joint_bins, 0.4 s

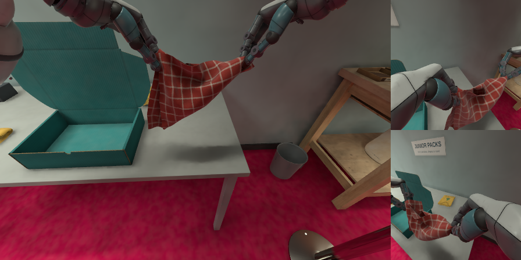R joints 137 68 -79 117 102 -62 51, 665 -187 361, -11 52 -85, 98 20 0, 0, tips 21 53 151, 29 69 154, 6 67 153. L joints 109 46 -43 122 77 -83 71, 661 56 357, -6 -53 -85, -99 14 -1, 0, tips 19 -50 154, 31 -65 156, 6 -62 154. Torso joints 331. Base. Head -5 42. Camera 248 -7 488, 74 -7 -67, -9 -100 0

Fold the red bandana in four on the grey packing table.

128 128 128 128 128 128 128 0 128 128 128 128 128 128 128 128 128 127 129 129 128 129 128 127 0 126 140 133 129 121 131 128 124 130 128 128 128 128 128 128
